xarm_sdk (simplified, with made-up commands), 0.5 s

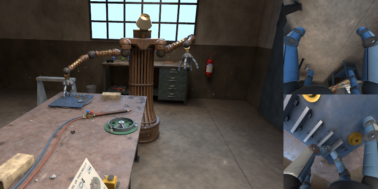R 330 -952 803, 0 0 -100, -19 -98 0, 1, tips 0 -10 178, 126 0 173, 0 11 178, -124 0 173. L 550 478 1163, 32 4 -95, -75 62 -23, 195, tips 0 110 179, 110 0 179, 0 -110 179, -110 0 179. Base. Camera 2755 -293 1571, -95 10 -31, 10 99 3
right.set_servo_cartesian([330.1, -952.0, 802.6, 179.9, 0.1, -11.0])
right.set_gripper_position(5)
right.move_thumb(0.0, -9.9, 177.7)
right.move_index(125.9, 0.0, 172.5)
right.move_middle(0.0, 10.7, 178.3)
right.move_ring(-124.3, -0.2, 172.8)
left.set_servo_cartesian([549.6, 478.2, 1163.3, -166.4, 13.3, -126.0])
left.set_gripper_position(850)
left.move_thumb(0.0, 109.7, 178.8)
left.move_index(109.8, 0.0, 178.8)
left.move_middle(0.0, -109.8, 178.8)
left.move_ring(-109.8, 0.0, 178.8)
base.move(0.0, 0.0, 0.0)

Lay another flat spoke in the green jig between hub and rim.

right.set_servo_cartesian([330.0, -952.3, 883.0, 179.9, 0.1, -11.0])
right.set_gripper_position(0)
right.move_thumb(0.0, 13.9, 160.4)
right.move_index(118.1, 0.0, 176.0)
right.move_middle(0.0, -25.6, 148.8)
right.move_ring(-115.3, -0.2, 177.5)
left.set_servo_cartesian([549.4, 478.5, 1163.4, -166.4, 13.3, -126.0])
